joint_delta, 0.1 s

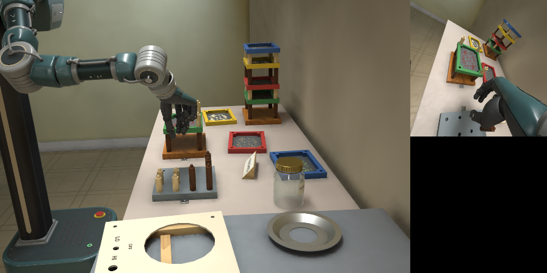R joints 12 51 -1 75 84 -78 -71, 486 -410 124, 1 0 -100, 55 84 1, 23, tips 15 27 124, 23 66 125, 7 66 125, -10 40 66, -21 39 60. Torso joints 670. Base. Camera 503 -1445 469, 5 94 -33, 100 -7 -4

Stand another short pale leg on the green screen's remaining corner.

R440514550467512536489499t500500500i500500500r500500500l500500500 B500500500
